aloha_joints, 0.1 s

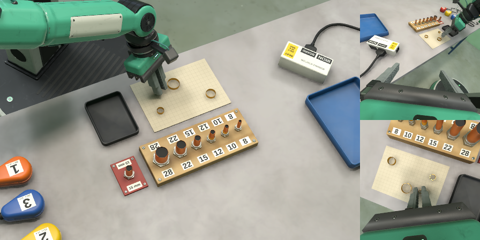R joints -46 133 38 131 -102 56 85, 507 -252 27, 36 -3 -93, -9 -100 0, 10. L joints 47 30 -25 108 -94 87 -23, 585 99 109, 12 -78 -61, -98 -20 5, 110. Torso joints 512. Camera 859 -941 1190, -20 47 -86, 87 49 7
[0.826, 0.521, -0.443, 1.884, -1.641, 1.522, -0.403, 1.00, -0.811, 2.318, 0.669, 2.282, -1.782, 0.974, 1.490, 0.09, 0.512]

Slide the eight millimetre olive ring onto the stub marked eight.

[0.827, 0.521, -0.443, 1.884, -1.641, 1.522, -0.404, 1.00, -0.766, 2.343, 0.703, 2.200, -1.648, 1.000, 1.410, 0.04, 0.512]
